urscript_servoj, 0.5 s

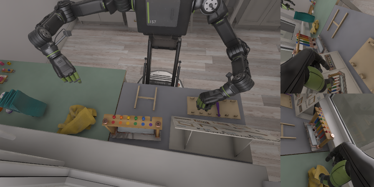R joints 71 74 -57 93 107 -74 -36, 474 -369 293, 1 0 -100, 62 78 1, 22, tips 15 21 124, 15 72 125, 7 44 74, -10 40 66, -21 39 60. L joints 15 42 -4 102 80 -80 -82, 460 272 127, 40 -5 -91, 1 100 -5, 12, tips 15 -28 124, 15 -66 125, 6 -44 74, -10 -40 66, -22 -39 60. Torso joints 431. Base. Camera 819 71 871, -46 -17 -87, -20 98 -8
servoj([1.2428, 1.2986, -1.0019, 1.6153, 1.8646, -1.2863, -0.6226]) # right
rq_move(197) # right
set_thumb([0.015, 0.021, 0.124]) # right
set_index([0.015, 0.072, 0.125]) # right
set_middle([0.007, 0.044, 0.074]) # right
set_ring([-0.010, 0.040, 0.066]) # right
set_little([-0.021, 0.039, 0.060]) # right
servoj([0.2562, 0.7374, -0.0714, 1.7887, 1.3955, -1.4020, -1.4334]) # left
rq_move(224) # left
set_thumb([0.015, -0.028, 0.124]) # left
set_index([0.015, -0.066, 0.125]) # left
set_middle([0.006, -0.044, 0.074]) # left
set_ring([-0.010, -0.040, 0.066]) # left
set_little([-0.022, -0.039, 0.060]) # left
set_torso([0.431])
set_base([0.000, 0.000, 0.0000])

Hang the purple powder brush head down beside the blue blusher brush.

servoj([1.2426, 1.2993, -1.0018, 1.6163, 1.8647, -1.2864, -0.6222]) # right
set_index([0.015, 0.073, 0.125]) # right
set_middle([0.006, 0.044, 0.074]) # right
set_little([-0.022, 0.039, 0.060]) # right
servoj([0.4159, 0.8083, -0.1563, 1.4168, 1.4704, -1.6182, -1.4685]) # left
rq_move(225) # left
set_middle([0.006, -0.043, 0.074]) # left
set_ring([-0.010, -0.040, 0.065]) # left
set_little([-0.021, -0.039, 0.060]) # left
